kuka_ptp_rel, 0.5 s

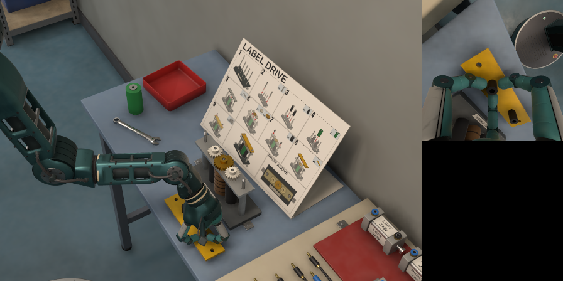R joints 31 9 79 -25 -56 -139, 412 -243 19, 0 0 -100, -45 89 0, 22, tips 0 -20 135, 16 10 136, -16 9 136. Torso joints 839. Base. Camera -37 -922 1263, 39 56 -74, 82 -57 1

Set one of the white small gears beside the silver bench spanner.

PTP_REL {A1 -1.07, A2 -0.37, A3 7.84, A4 1.46, A5 -7.06, A6 -2.88}
GRIP(25.7)
SET_thumb({thumb_x 0.0, thumb_y -1.5, thumb_z 0.8})
SET_index({index_x 0.9, index_y 0.7, index_z 1.0})
